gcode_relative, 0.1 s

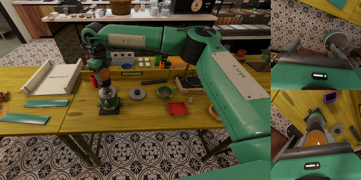R 613 62 212, -1 0 -100, 83 -56 -1, 57. L 379 570 274, 0 0 -100, 0 -100 0, 110. Base. Head -10 44. Camera 136 -11 576, 71 -13 -70, -17 -99 0

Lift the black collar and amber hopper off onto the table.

T1 G91 G1 X-3.9 Y5.9 Z4.7 A0.4 B0.0 C-2.0 S51.6
